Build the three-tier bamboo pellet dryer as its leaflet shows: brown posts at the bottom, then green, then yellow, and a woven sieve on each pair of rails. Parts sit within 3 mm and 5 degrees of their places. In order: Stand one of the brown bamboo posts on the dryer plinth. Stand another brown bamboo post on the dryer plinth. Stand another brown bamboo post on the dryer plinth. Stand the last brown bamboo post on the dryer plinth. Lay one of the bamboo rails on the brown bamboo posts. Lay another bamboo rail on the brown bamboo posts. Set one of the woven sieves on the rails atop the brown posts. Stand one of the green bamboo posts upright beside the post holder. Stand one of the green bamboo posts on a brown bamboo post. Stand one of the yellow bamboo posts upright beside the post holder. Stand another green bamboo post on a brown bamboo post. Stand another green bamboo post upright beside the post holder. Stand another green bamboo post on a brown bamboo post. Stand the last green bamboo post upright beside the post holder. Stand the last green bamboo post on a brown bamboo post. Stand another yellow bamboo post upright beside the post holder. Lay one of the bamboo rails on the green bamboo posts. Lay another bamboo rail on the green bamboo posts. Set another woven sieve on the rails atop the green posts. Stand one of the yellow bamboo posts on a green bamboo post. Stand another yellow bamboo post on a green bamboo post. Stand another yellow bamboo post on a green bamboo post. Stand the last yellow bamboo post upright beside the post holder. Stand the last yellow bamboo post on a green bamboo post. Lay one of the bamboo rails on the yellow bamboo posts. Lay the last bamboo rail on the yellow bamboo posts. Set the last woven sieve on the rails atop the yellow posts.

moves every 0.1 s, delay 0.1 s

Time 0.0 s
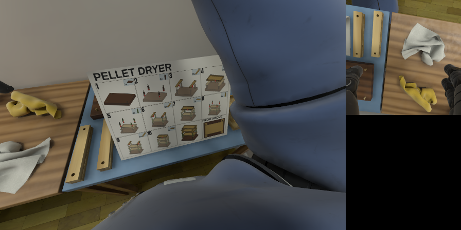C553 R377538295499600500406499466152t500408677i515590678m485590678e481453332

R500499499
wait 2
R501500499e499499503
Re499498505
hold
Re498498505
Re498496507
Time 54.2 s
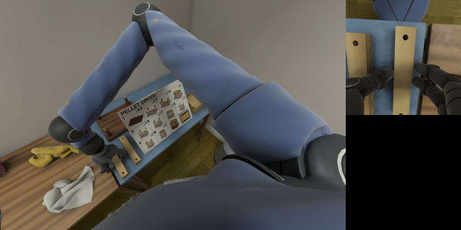C553 R421662295500600500425500434036t500471677i515529678m485528678e477530373

Rt500499500i500496501m500499500
Ri500500501
Rt500508498i500496499m500493498
Rt500518494i500490496m500487496
Rt500524491i500485494m500482494
Ri500485495
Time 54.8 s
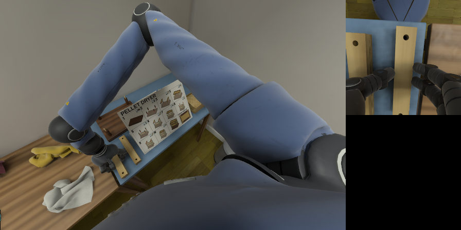C553 R421662295500600500425500434031t500473676i515527678m485526678e477530373

Ri500484495m500482494
hold
R500492499
R499483499
R499472500
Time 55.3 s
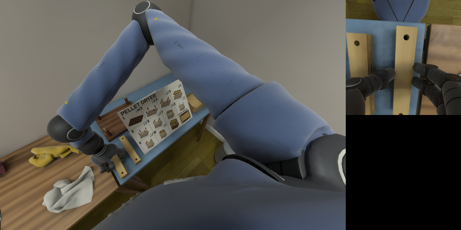C553 R421660295500600500425500434030t500474676i515526678m485526678e477529373

R499463502
R498457510e516467502
R495456518
R491463530
R489475540
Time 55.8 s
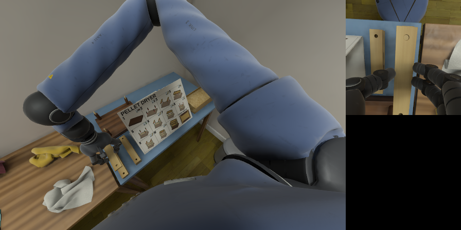C553 R419640301499600500425500434030t500474676i515526678m485526678e484515374

R488486546e525490509
R487494549e521494508
R486498549500499500500e518499508
R487498548e516500507
R487498549e514501506
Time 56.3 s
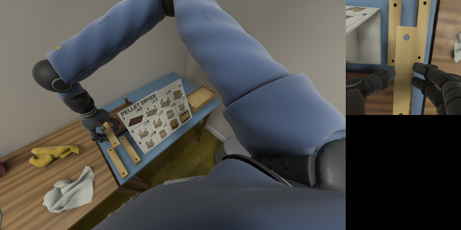C553 R412634324500600499425499434030t500474676i515526678m485526678e497509379

R488498549e512501505
R492499550e513500505
R497498550501499500500e514500505
R504498549e518501507
R511498548e522500508
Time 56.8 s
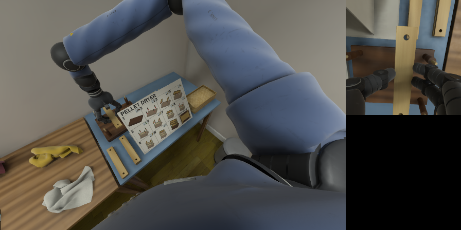C553 R408634355500600499426499433030t500474676i515526678m485526678e504509382

R518498546500500501500e526499508
R523498542
R522499535
R517501527
R510503517
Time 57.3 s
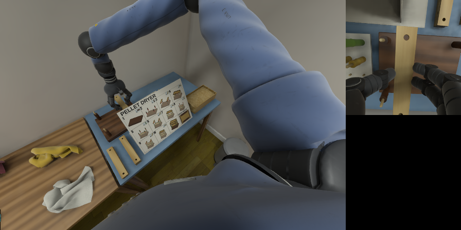C553 R418634378499600498426498433030t500474676i515526678m485526678e518508386

R504505507
R501504502
hold
hold
R500498498
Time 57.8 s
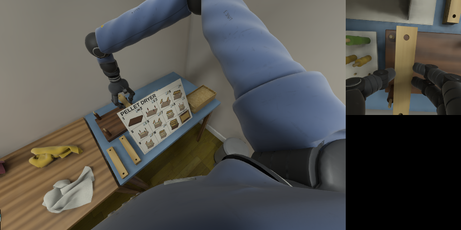C553 R420636381499600499426499433030t500474676i515526678m485526678e521510387

hold
hold
R505500504
R511501509501499501500
R513502511e516502504
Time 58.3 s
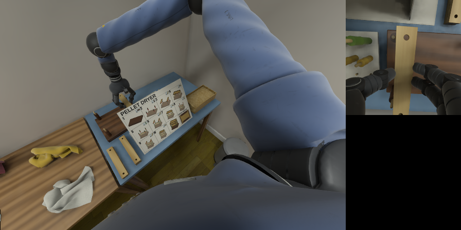C553 R422636383499600499426499433030t500474676i515526678m485526678e522510387

R511503508500500501500e512502503
R505502504t500520493i500483494
hold
hold
hold
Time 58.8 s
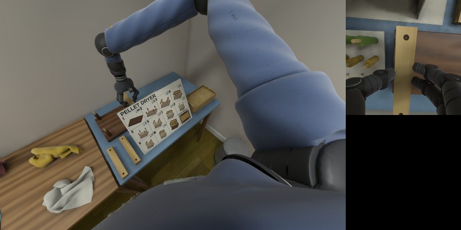C553 R425638386498600499426498432030t500474676i515526678m485526678e527510388

hold
R500500499
R500503499
R500504499
R499504499
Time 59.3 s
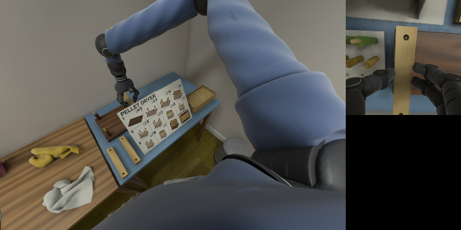C553 R425639386498600499426498432030t500474676i515526677m485526678e527511389

R499504498
R499504498
R500504499
R500504499
R500504498
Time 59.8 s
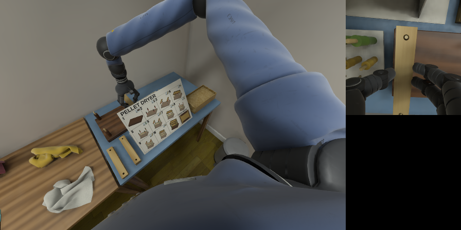C553 R425642386498600499426498432030t500474676i515526677m485526678e527513389

R499503498
R499503499
R500504499
R500504499
R499503499
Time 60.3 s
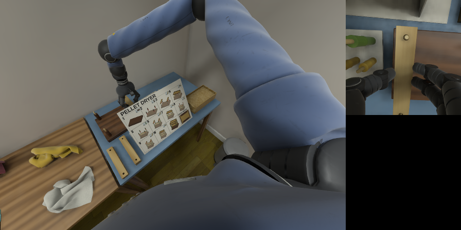C553 R426644386498600499426498432030t500474676i515526678m485526678e526515389

R499501499
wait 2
Rt500510497i500492497m500491497
Rt500499500i500499500m500499500
Rt500498500i500501500m500501500
Rt500497500i500503500m500503500
Rt500497500i500504500m500504500
Rt500493500i500509500m500509500
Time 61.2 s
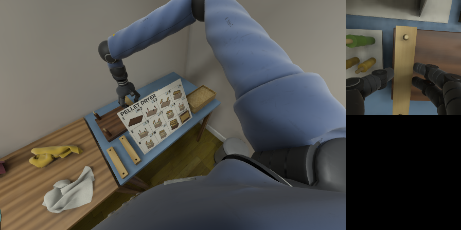C553 R425645386498600499426498432035t500471676i515528678m485528678e526515390

Rt500492500i500507500
hold
hold
R499488498
R498477495e502486497
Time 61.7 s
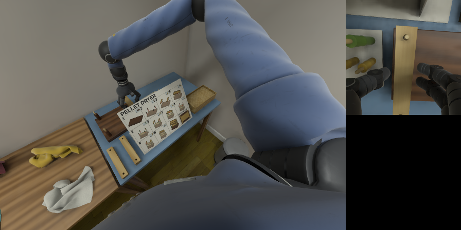C553 R425645386498600499426498432051t500462676i515536678m485536678e526515390

R496466487e500478494
R493462477i500501500
R489467466
R486478457t500499500
R483488451500501499500e477494493
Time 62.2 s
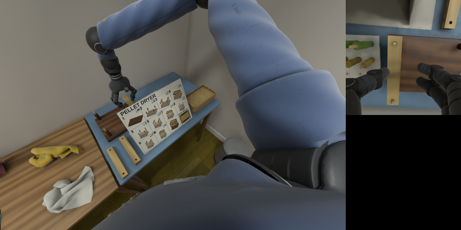C553 R423629377498600500426498432052t500462676i515536678m485537678e525505387

R482495449e473497493
R483502449e472503494
R484505448t500499500i500501500m500501499e471507494
R486507448m500501499e470508493
R488506448m500501500
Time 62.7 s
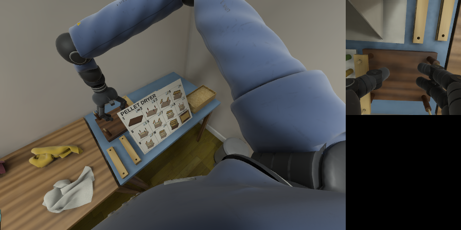C553 R414628350499600500426499433053t500461676i515537678m485537678e511504382

R490506447500501499500
R493507447i500501500m500501500
R497507446m500501500e473507491
R503507447e476506491
R511508449e480508493
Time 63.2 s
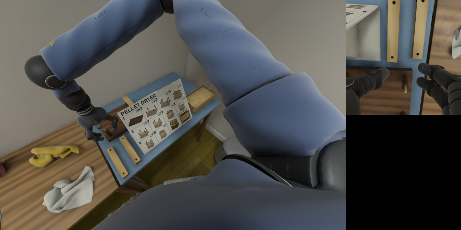C553 R410632322499600500425500434055t500461676i515538678m485538678e494507377

R517510452e482511494
R519519457e483517496
R517529464499501499500
R511538475
R506540486500500500500
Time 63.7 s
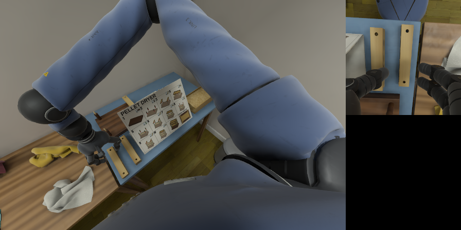C553 R419642298500600500425500434055t500461676i515538678m485538678e482514373

R503533493
R501522498
R500510499
Re501501501
hold
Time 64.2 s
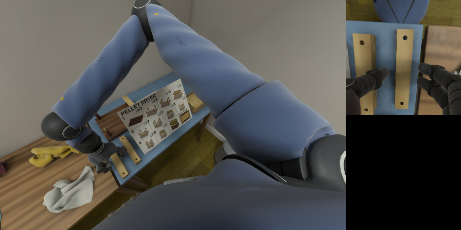C553 R421657295500600500425500434055t500461676i515538678m485538678e478527373

hold
R499508499
R499517498500499500500
R499518498
R499514499t500504500i500496500m500496500
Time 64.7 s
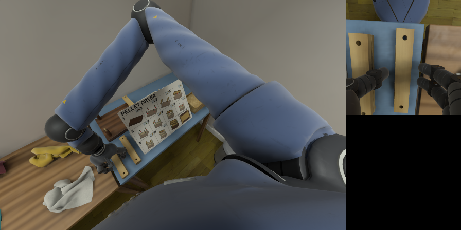C553 R420661295500600500425500434055t500461676i515538678m485538678e477529373

R500508499m500495500
R500503499t500504500i500496500
Rt500504500i500496500m500495500
Rt500504500i500496500m500495500
Rt500504500i500496500
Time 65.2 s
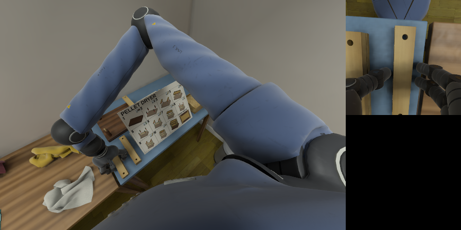C553 R420665295500600500425500434046t500465676i515534678m485533678e476533373

Rt500504500i500496500m500496500
Rt500504500i500496500m500496500
Rt500504500i500496500m500496500
Rt500504500i500496500m500496500
Rt500499500i500496500m500501500
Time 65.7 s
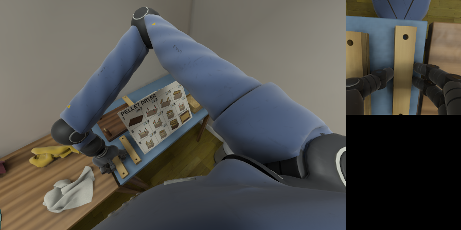C553 R420665295500600500425500434034t500471676i515528678m485527678e476533373

Rt500503500i500499500m500498500
Rt500511497i500493498m500492498
Rt500520493i500488496m500485496
Rt500521492i500485495m500484495
Rt500521492i500483495m500483495
hold
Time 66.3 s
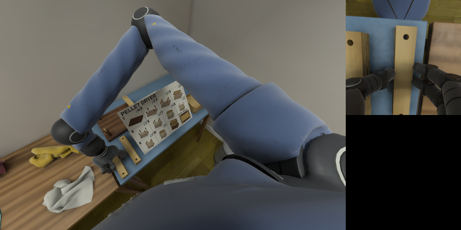C553 R420665295500600500425500434030t500474676i515526678m485526678e476533373

R500498498
R500491499
R500482500e504485500
R499471501e507475500
R497462503
R494457511
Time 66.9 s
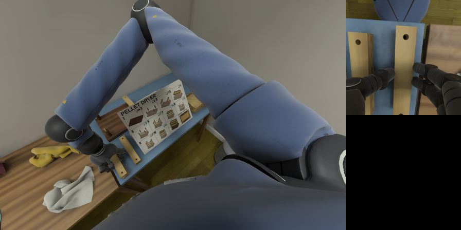C553 R420658295500600500425500434030t500474676i515526678m485526678e477526372

R491456519
R487461528
R483468534e521477505
R481478539e518484505
R478485543e515490505
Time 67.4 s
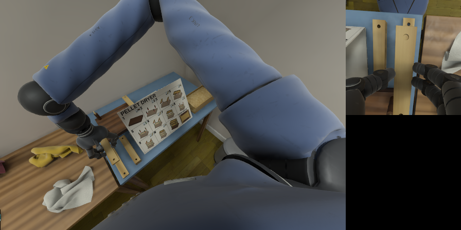C553 R414637307500600500425500434030t500474676i515526678m485526678e487510375

R478492545500500500500e512497505
R478496546500500500500e509498504
R478499546500499500500
R478500545
R478501545
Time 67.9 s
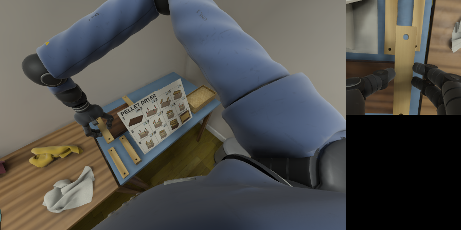C553 R402633332500600499426499433030t500474676i515526678m485526678e493508376

R479501543e496503499
R482501536500500500500e495502498
R485502529e494503498
R491504517
R496505507
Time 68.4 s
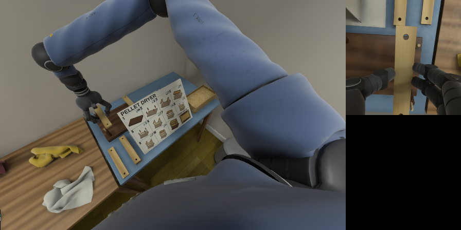C553 R392634353501600497426499433030t500474676i515526678m485526678e491509376

R499504501
hold
hold
hold
R493500492501500501500
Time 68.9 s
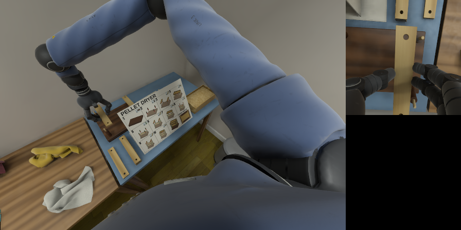C553 R391636356500600498426499433030t500474676i515526678m485526678e490511376

R486502486
R485504483501501501500
R487504486
R492502492500500501500
R497499497500500501500
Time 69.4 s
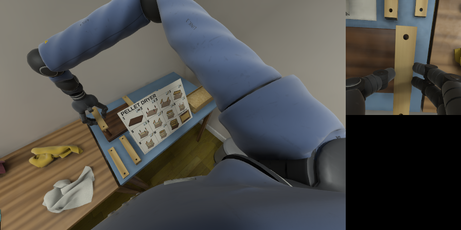C553 R386637351499600499425499433030t500474676i515526678m485526678e485513374

hold
hold
R500499499
R500501499
R500503499
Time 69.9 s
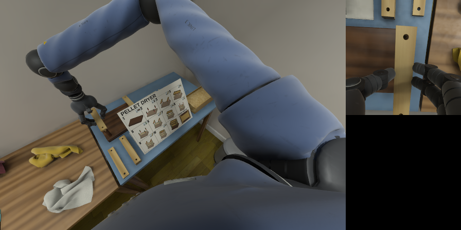C553 R385638349498600499425498433030t500474676i515526678m485526678e485513374

R500504499
R500504498
R500504498
R500504499
R500504499
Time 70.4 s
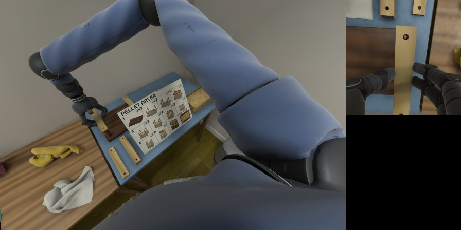C553 R385640349498600499425498433030t500474676i515526678m485526678e485515374

R500504499
R500504499
R500504499
R500504499
R500504499
